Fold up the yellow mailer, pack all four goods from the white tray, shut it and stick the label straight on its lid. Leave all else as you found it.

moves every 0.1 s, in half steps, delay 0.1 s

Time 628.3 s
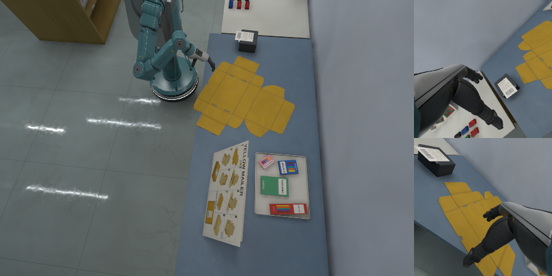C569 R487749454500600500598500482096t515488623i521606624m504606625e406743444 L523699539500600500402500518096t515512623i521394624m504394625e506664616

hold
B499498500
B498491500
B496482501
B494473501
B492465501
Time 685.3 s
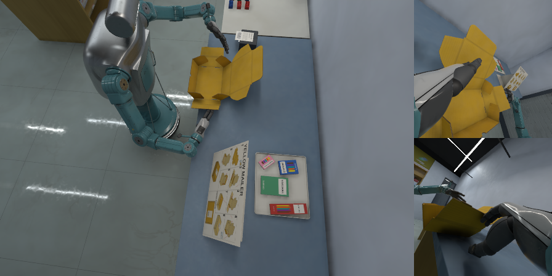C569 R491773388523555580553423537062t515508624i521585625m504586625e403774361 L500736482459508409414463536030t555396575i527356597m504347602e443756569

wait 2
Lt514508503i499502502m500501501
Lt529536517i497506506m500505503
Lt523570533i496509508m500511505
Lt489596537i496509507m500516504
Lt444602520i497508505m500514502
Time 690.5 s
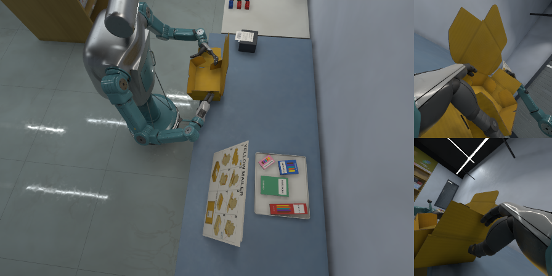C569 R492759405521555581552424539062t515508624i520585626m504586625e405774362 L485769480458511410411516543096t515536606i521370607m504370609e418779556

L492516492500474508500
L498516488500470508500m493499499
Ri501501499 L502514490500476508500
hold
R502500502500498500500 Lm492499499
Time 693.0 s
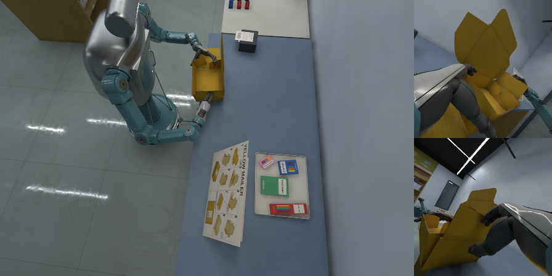C569 R492759405520555581551423539062t515508624i520585625m504586625e406774363 L484770477478511403404517523096t499519618i521370607m504369608e405782554

Ri501501500 Lt502477506
Lt501486503m492502500
L502510500t501496501m491502500
Lt501500500m491501500
Lt500501500m491500500
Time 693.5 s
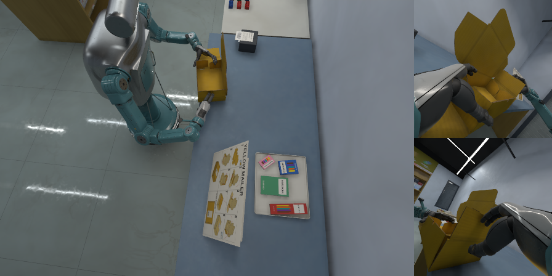C569 R492759405520555581551423539062t515508624i521585625m504586625e406774363 L484770477478511403404517524096t500502623i521370607m504367606e406782554

Lt503498501m492499499
hold
hold
L506510502
L510508502
hold
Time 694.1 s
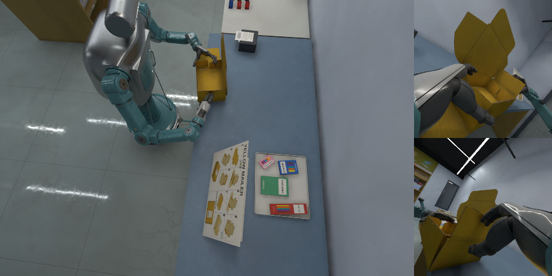C569 R492759405520555581551423539062t515508624i521585625m504586625e406774363 L484770477478511403404517524096t502502623i521370607m504366606e406782554

hold
hold
Lt498510497m501500500
Lt497514495m501500500
Lt497515494m499500500
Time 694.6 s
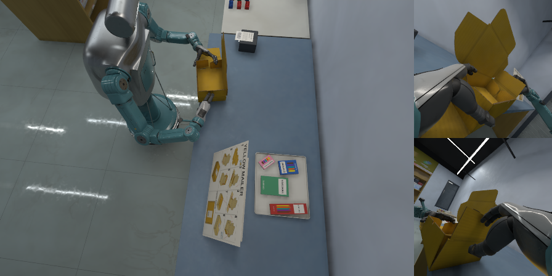C569 R492759405520555581551423539062t515508624i521586625m504586625e406774363 L485770477478511403404517523096t502506622i521370607m506366606e406782554

Lt499509496
Lt501499500
Ri500499500 L502506500500500506500t501493503
Lt501490504
Lt500486505
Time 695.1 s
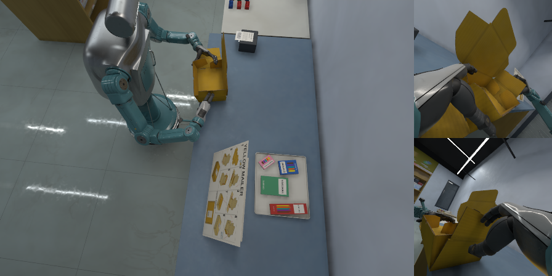C569 R492759405520555581551423539062t515508624i521585625m504586625e406774363 L485770477478511403404516523096t500514619i521370607m508366606e406782554

Lt500490503
Ri500501500 Lt500494502
L504506500t500498501m495500500
Lt501499501m495499500
Ri501501500
L504504500
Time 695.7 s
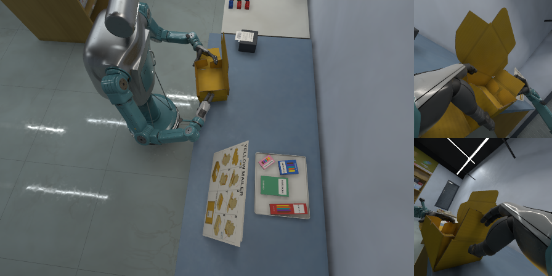C569 R492759405520555581551423539062t515508624i521585625m504586625e406774363 L485770477478511403404516523096t501508621i521370607m508365605e406782554

Ri501501500 L506502500
hold
hold
Ri500501500 L504504500
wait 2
Lt500502499m499500500
Lt499503499m500501500
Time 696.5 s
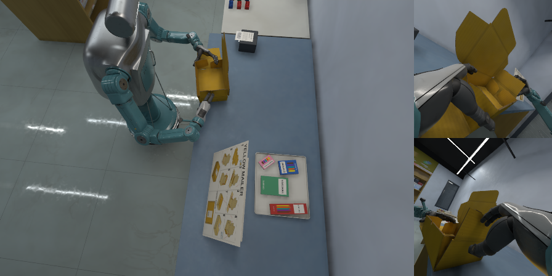C569 R492759405520555581551423539062t515508624i521585625m504586625e406774363 L486770477478511403404515523096t501509621i521370607m507365605e407782554

Lm499500500
Lt498501499m499500500
Lt498499499
Lt500496501
Lt500493502
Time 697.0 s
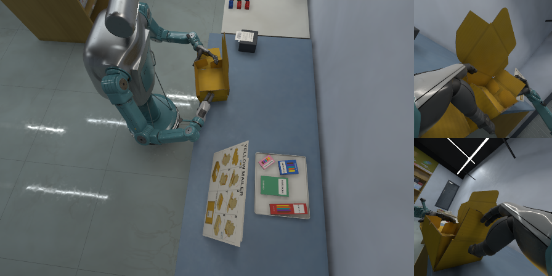C569 R492759405520555581551423539062t515508624i521585625m504586625e406774363 L486770477478511403404515523096t499512620i521370607m509365605e407782554

Lt498491502
hold
Lt498495501m497500500
Lt499497501
Lt500498501
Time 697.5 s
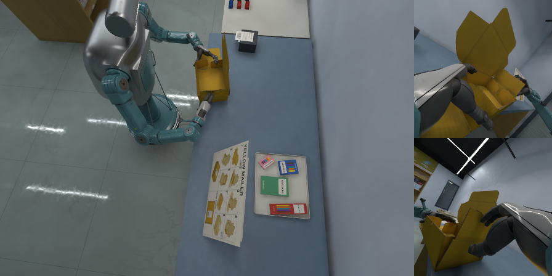C569 R492759405520555581551423539062t515508624i521586625m504586625e406774363 L486770477478511403404515523096t498506621i521370607m509364605e407782554

hold
Ri500501500 L502506500
L502510500
L502512500
hold
hold
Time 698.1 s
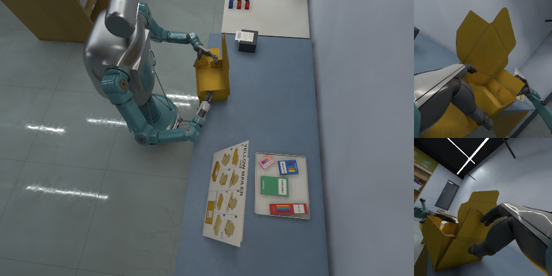C569 R492759405520555581551423539062t515508624i521586625m504586625e406774363 L486771477478511403404515523096t499506621i522370607m510364605e407782554

Ri500500501 L502508500
hold
Lt492497499
Lt486501496
Ri500500499 Lt486501496
Lt487501495
Lt489497495
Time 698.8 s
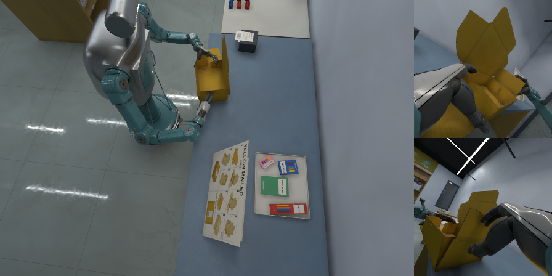C569 R492759405520555581551423539062t515508624i521585626m504586625e406774363 L486771477478511403404516523096t485507618i522370607m511364605e407782554

Lt490492496
Lt495493498
Lt502501501
Lt506505502
hold
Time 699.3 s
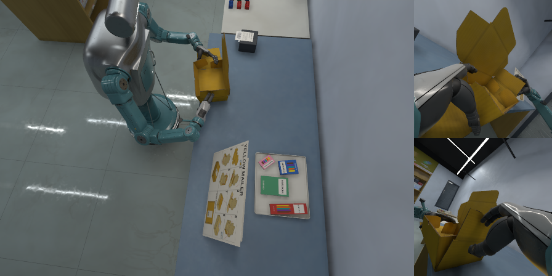C569 R492759405520555581551423539062t515508624i521585625m504586625e406774363 L486771477478511403404516523096t476505613i522370607m511364605e407782554

Lt502501501
hold
Lt500499500
Lt501500501
Lm498500500
Ri501500500 Lt499500500m499500500
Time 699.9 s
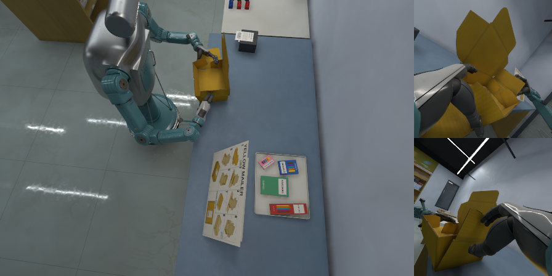C569 R492759405520555581551423539062t515508624i521585625m504586625e406774363 L486771477478511403404516523096t480508615i522370607m511364605e407782554

Lt500501499i500499499m499500500
Lt500502499m499500500
Lt500502499
Lt502503500m498501501
Lt513513499i499500500m496504503
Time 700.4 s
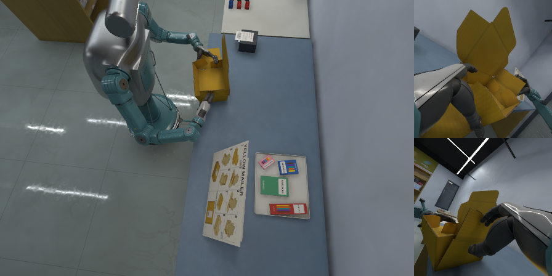C569 R492759405520555581551423539062t515508624i522585625m504586625e406774363 L486771477478511403404515523096t480510614i523370607m512364604e407782554

Lt520520496i498500500m493506504
Ri500501500 Lt523522492m492507505
Lt518515493m491507504
R508502496500496500500i499501500 L502508496500496506500t512508495m491507504
R518502490500490500500 L502510490500490506500t509503498m490506503
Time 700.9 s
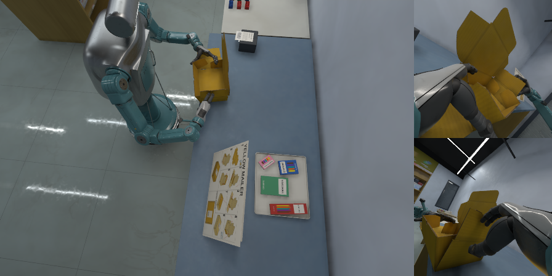C569 R492759405520555581551423539062t515508624i522585625m504586625e406774363 L486771477479511403404516523096t507535607i522370607m510369607e406782554

R516502490 Lt506501499m491505503
R508502496500496500500 L500510496498498508500t504500500m491504503
L500512498498500508500t502500500m490504503
L500512498t501500500
Ri501500500 Lm489504502
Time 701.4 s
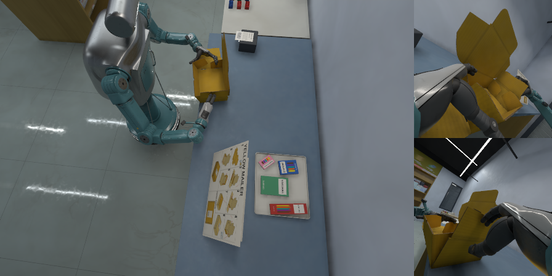C569 R494760404516555582549423541062t515508624i521586625m504586625e410772363 L486771476484512402403517518096t514536606i521370607m508370608e405783553

L502500500500500500500m489504502
Lm488504502
L500504500
hold
Lm494502500
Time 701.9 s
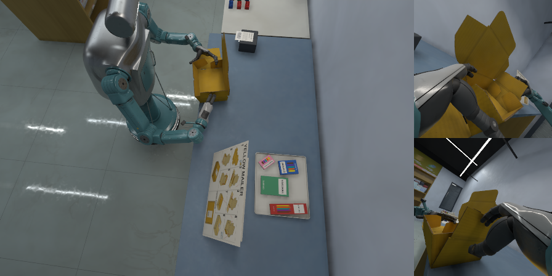C569 R494760404516555582549423541062t515508624i521585625m504586625e410772363 L486770476484512402404520518096t515536606i521370607m501371609e405783552

Ri500500501 L500510498498500510500m495501500
R504500498500498500500 L500518498498500516500
R508500496502494500500 L500524496499496520500m496501500
R520500491502490500500 L502526492498490518500
R530502489500488502500i500500499 L502524486498486514500
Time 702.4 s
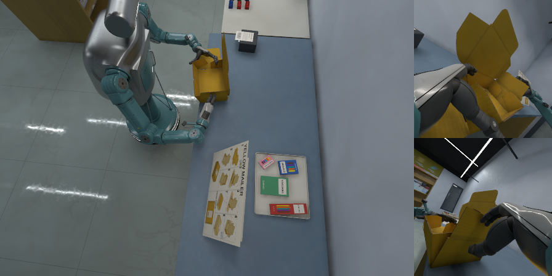C569 R496759403513554583547423543062t515508624i521585626m504586625e414771363 L487771475488511401402516514096t515536606i521370607m509369608e404783552

R534500495 L504522486498484512500m490502502
R534500503498496500500 L502520488496486514500
R534500507 L502520492496490514500m488503502
R530500507i500501500
R518500504i500502500 Lm487504501
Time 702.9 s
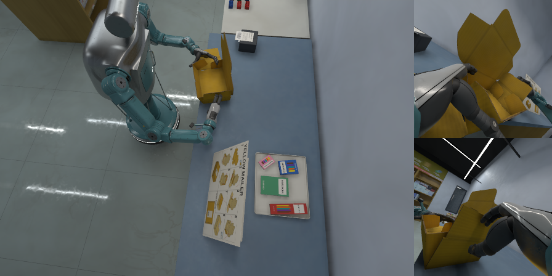C569 R504759403509554583546423545062t515508624i521584625m504586625e424766365 L487771472498512401402517504096t515537606i522370607m509369608e401784550

Lm486504501
Lm485504501
hold
Ri500502500 Lm484504502
Lm484504502
Lm483504502
R504502502 Lm482504501
hold
Lm481505501
Lt500499501m481505501
Lm481505501
Ri500502501 Lt498498502
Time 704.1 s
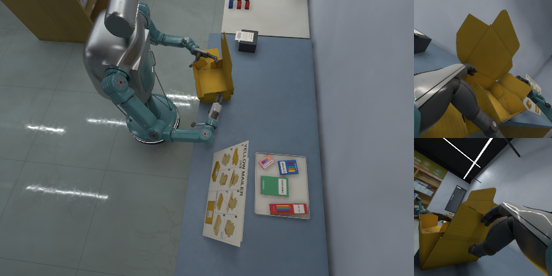C569 R504759403509555583546423545062t515508624i521585625m504586625e424766365 L487770472498512401402518505096t515536606i521370607m505369608e401784550

Lt489489509
Lt490480513
Ri500501500 Lt490480511
Lt490477509
Lt490479506
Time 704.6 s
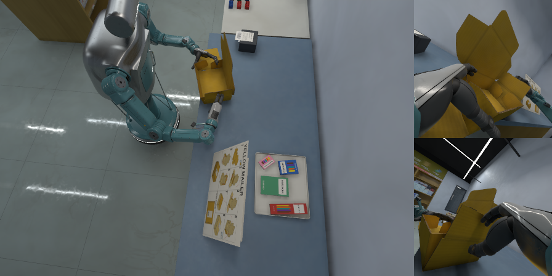C569 R504759403509555583546423545063t515508624i521586626m504586625e424766365 L487770472497512401402518505096t505521617i521370607m505370608e401784551

Ri500500499 Lt491482503
Lt491488500
Lt494495499
R504502500i501500500
hold
hold
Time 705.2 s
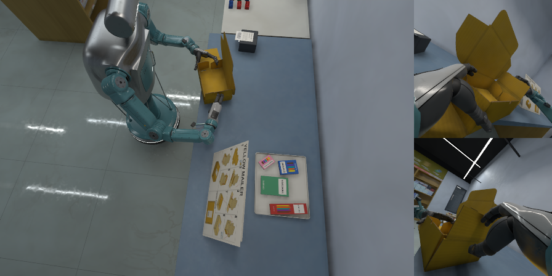C569 R504759403509555583546423545063t515508624i521586625m504586625e424766365 L487770472497512401402518505096t495507620i521370607m504369608e401784551

hold
Ri500499500
Lt495497499
L500524502494502518500t493497499
R506502504498498498500 L500522504494506518500t492496498
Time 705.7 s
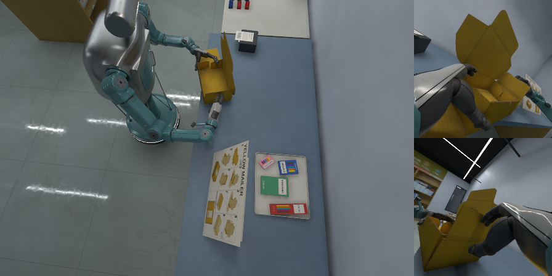C569 R505759403509555583546423545062t515508624i521585625m504586625e424766365 L487770472498512401402518505096t491504620i521370607m504369608e401784550

R512500514494488490500 L500522506496506518500t493496498
R519496524490478484500 L500522506496506516500t493496497
R521496527485472480500 L502522506494506516500t493496497
R521496527485472480500 L502522506494506516500
R521496527485474480500i500502501
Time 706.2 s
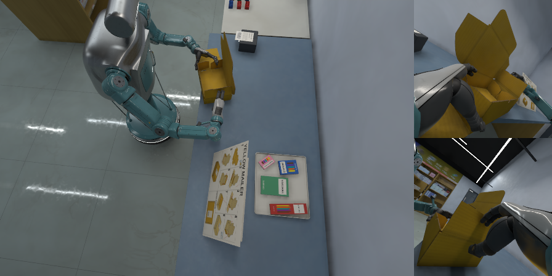C569 R508758408502561579525423559062t515508624i521584625m504586625e436757369 L487770473492511401402518510096t483502616i521370607m503369607e402783551

R523496527485474480500
R521496527483474480500
R519496532481476478500
R513500534479480477500
R509506536477486477500i499503499 Lt494496497
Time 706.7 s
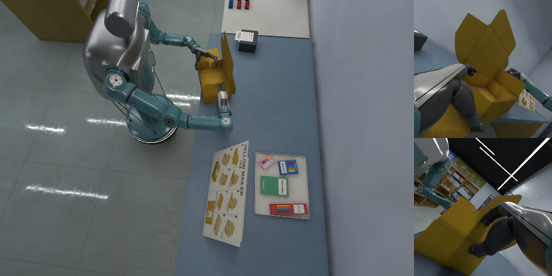C569 R512757415499572570495430572062t515508624i521584626m504586625e449743376 L487770473492511401402518510096t482502616i521370607m503369607e402783551

R505512538475494477500 Lt493495496
R501518538475498475500 Lt493495495
R499524532475500473500i500503500
R499526528475502473500
R499528524477504473500
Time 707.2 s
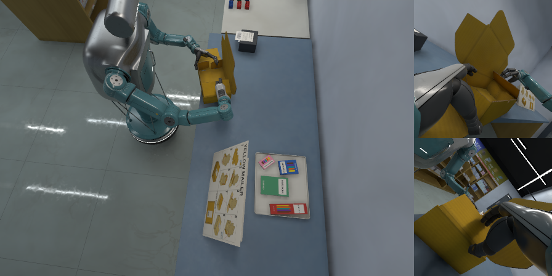C569 R512762423516584552479451585063t515508624i521586625m504586625e446749376 L487770473492511401402518510096t479503612i521370607m503368607e402783551

R499532520477506473500
R500534514477506473500i501500500
R502536508477506473500i501499500e473524481
R502538504477508473500i501498500
R502542498479508473500i500497500
